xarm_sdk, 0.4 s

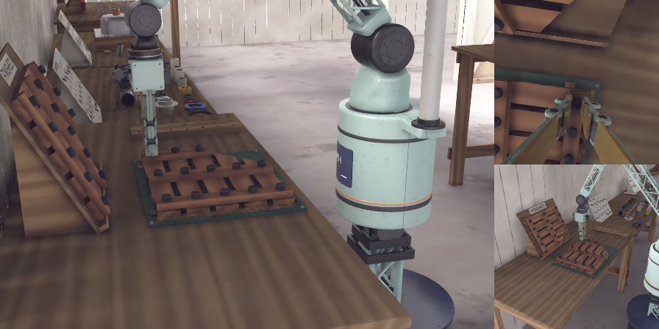R 712 50 66, 0 0 -100, 0 -100 0, 20. Base. Camera 857 1799 613, -22 -92 -33, -97 23 -1
arm.set_servo_cartesian([712.4, 50.4, 65.6, 179.9, -0.1, -0.1])
arm.set_gripper_position(98)
base.move(0.0, 0.0, 0.0)

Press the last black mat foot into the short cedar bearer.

arm.set_servo_cartesian([712.4, 50.4, 64.7, 179.9, 0.0, 0.0])
arm.set_gripper_position(163)
base.move(-0.1, -0.1, 0.0)
